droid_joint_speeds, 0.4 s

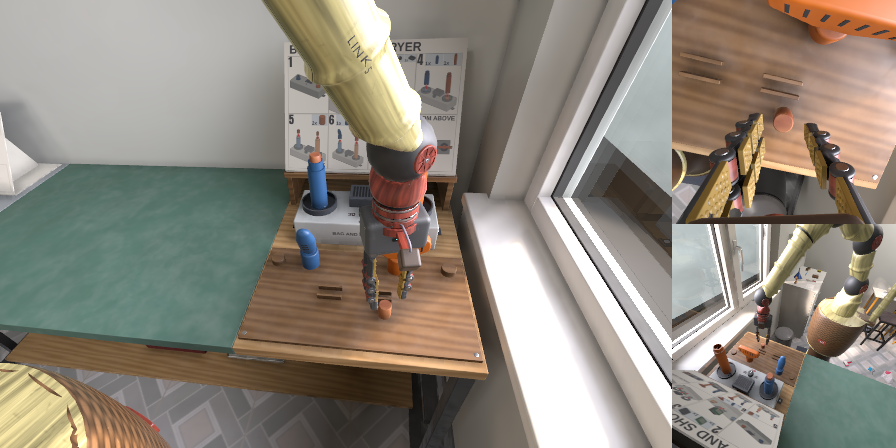R joints 29 23 37 87 0 33 -62, 525 -276 55, 0 0 -100, 54 -84 0, 42. Torso joints 271. Base. Camera 182 -359 517, 67 34 -66, 42 -91 -5

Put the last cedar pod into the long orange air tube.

[-0.01, 0.01, 0.00, 0.00, 0.00, -0.01, 0.01, 0.68, 0.000, 0.000, 0.000, 0.000]
